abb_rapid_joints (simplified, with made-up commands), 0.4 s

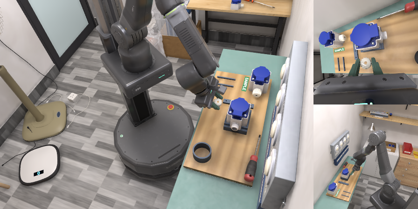R joints -9 39 98 45 40 -55, 493 126 921, 11 47 -87, 52 -77 -35, 34. Torso joints 502. Base. Camera 1000 -320 1750, -60 23 -77, 52 84 -15
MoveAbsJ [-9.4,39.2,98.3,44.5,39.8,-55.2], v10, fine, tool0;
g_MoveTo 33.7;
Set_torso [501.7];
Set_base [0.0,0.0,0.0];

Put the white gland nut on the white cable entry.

MoveAbsJ [-6.4,41.9,90.6,39.5,50.4,-34.9], v80, fine, tool0;
g_MoveTo 24.8;
Set_base [-0.1,0.1,0.0];
